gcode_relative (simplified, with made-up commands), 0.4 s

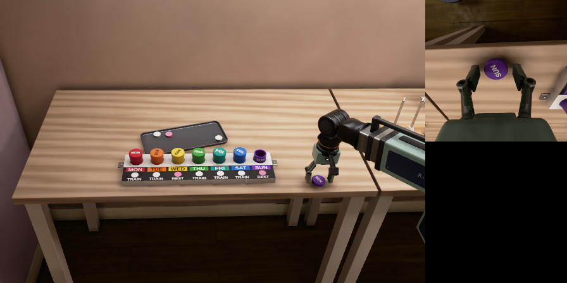R 332 -399 872, 0 0 -100, 100 2 0, 63. Base. Camera 753 573 1842, -5 -77 -64, -100 4 3

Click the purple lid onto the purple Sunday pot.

G91 G1 X-0.1 Y0.1 Z-0.4 A0.0 B0.0 C0.0 S33.9
